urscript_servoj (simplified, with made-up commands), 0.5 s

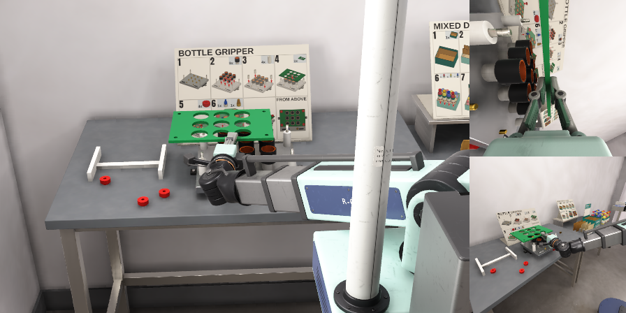R joints -44 70 75 75 -105 -58 25, 684 358 144, 98 -19 3, -3 0 100, 8. Torso joints 698. Camera -847 385 923, 88 -2 -48, -4 -100 -3
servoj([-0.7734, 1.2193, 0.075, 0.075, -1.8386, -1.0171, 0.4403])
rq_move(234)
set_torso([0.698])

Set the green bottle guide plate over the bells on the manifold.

servoj([-0.6957, 1.1435, 0.056, 0.056, -1.9340, -0.9812, 0.5591])
rq_move(255)
